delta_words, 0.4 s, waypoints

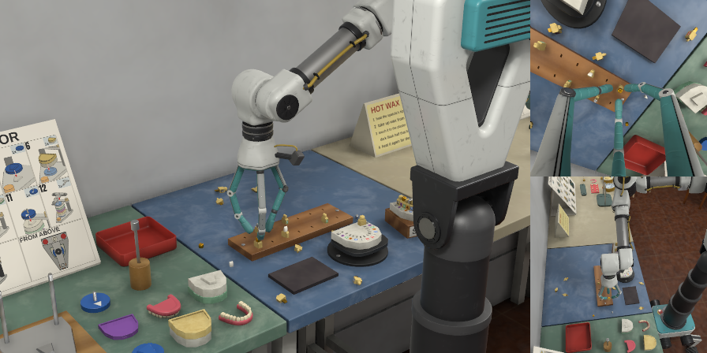R -20 815 1519, 0 100 0, -80 0 -60, 27, tips 0 -20 200, 17 10 199, -17 10 200. Base. Camera 869, 0 42 91, 100 1 0

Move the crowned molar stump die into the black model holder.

R right 2 down 25 open 1t500500500i500500500m500500500 B500500500
